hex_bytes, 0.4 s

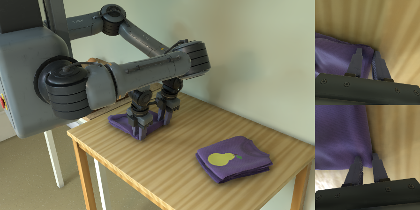R -114 757 1165, -10 97 22, 70 23 -67, 24. L -14 757 1270, -20 97 12, 70 23 -68, 25. Base. Camera 777, -3 47 88, 100 5 0

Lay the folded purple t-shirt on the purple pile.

8037D581F7F880B7FAD177FF7D080D800800800D28800800800
